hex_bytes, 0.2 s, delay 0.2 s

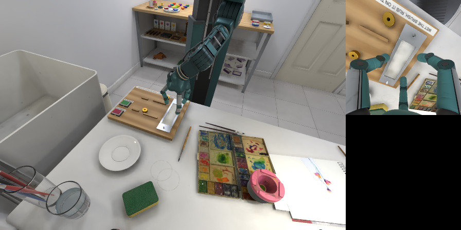R 38 472 520, -2 100 -2, 92 1 -40, 71, tips 0 -44 152, 38 22 152, -38 22 153. Base. Camera 539, 4 72 69, 100 -5 0

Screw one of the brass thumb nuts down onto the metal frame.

8F467F8427F289E9D4AD58007DF8018218118017E980B7F4800800800
